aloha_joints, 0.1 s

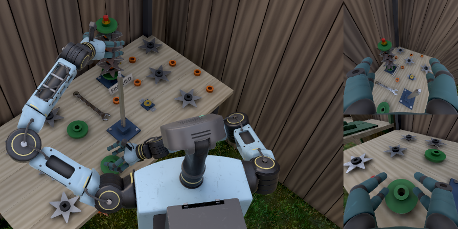R joints 70 7 -106 96 23 -22 142, 376 235 75, 20 84 -50, 97 -24 -1, 54, tips 19 -35 131, 19 35 131, -19 35 131, -19 -35 131. L joints 142 59 -116 98 104 -47 105, 602 219 480, 78 -38 -50, -44 -90 0, 112, tips 19 66 131, 19 -66 131, -19 -66 131, -19 66 131. Torso joints 589. Base. Camera -456 191 1429, 60 -14 -79, -15 -99 5
[2.475, 1.022, -2.032, 1.714, 1.822, -0.813, 1.832, 1.00, 0.019, 0.066, 0.131, 0.019, -0.066, 0.131, -0.019, -0.066, 0.131, -0.019, 0.066, 0.131, 1.218, 0.128, -1.844, 1.675, 0.394, -0.389, 2.478, 0.48, 0.019, -0.035, 0.131, 0.019, 0.035, 0.131, -0.019, 0.035, 0.131, -0.019, -0.035, 0.131, 0.589, 0.000, 0.000, 0.000]

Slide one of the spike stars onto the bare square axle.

[2.476, 1.021, -2.032, 1.714, 1.821, -0.813, 1.832, 1.00, 0.019, 0.066, 0.131, 0.019, -0.066, 0.131, -0.019, -0.066, 0.131, -0.019, 0.066, 0.131, 1.161, 0.105, -1.847, 1.604, 0.361, -0.357, 2.461, 0.48, 0.019, -0.035, 0.131, 0.019, 0.035, 0.131, -0.019, 0.035, 0.131, -0.019, -0.035, 0.131, 0.589, 0.000, 0.000, 0.000]
